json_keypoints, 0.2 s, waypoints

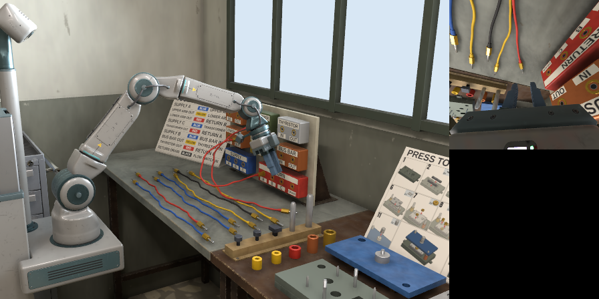R 665 -238 140, 22 -40 -89, 88 48 0, 26. Base. Camera -266 -1459 611, 50 83 -25, 86 -51 0
{"arm": {"points": [639.1, -190.3, 246.5, 645.0, -249.3, 139.7, 685.2, -227.4, 139.6]}, "base": [0.0, 0.0, 0.000]}

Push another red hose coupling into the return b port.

{"arm": {"points": [649.3, -196.8, 201.1, 654.6, -262.9, 98.5, 696.1, -243.4, 98.4]}, "base": [-0.1, 0.0, 0.000]}
